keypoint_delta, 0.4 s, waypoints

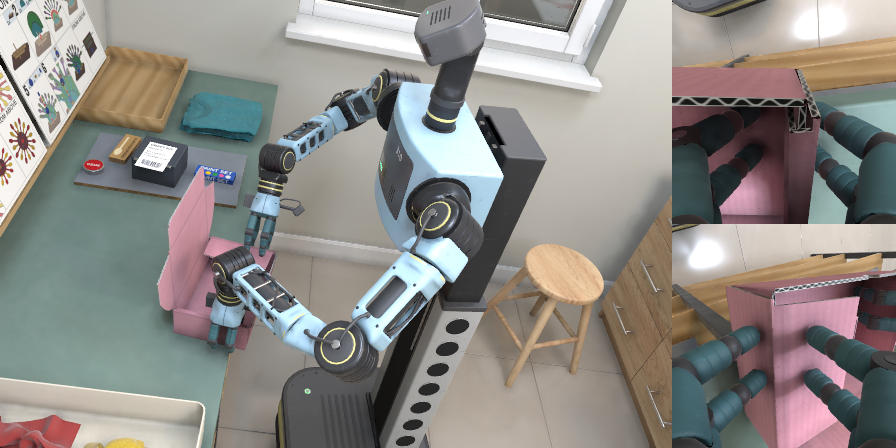R 0 1083 1151, -10 79 -61, -13 -61 -78, 31, tips 19 -24 130, 19 23 129, -19 23 129, -19 -21 129. L -39 1143 924, 0 100 1, -16 1 -99, 31, tips 18 24 131, 19 -24 131, -19 -24 131, -19 24 131. Base. Camera 1960, 11 64 76, 98 -18 0

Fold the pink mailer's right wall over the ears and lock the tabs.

R493497458514528597507552553t500493502i500510503m500510503r500489503 L501506501499500493500501502t500500500i500495502m500495501r500500500 B500500500
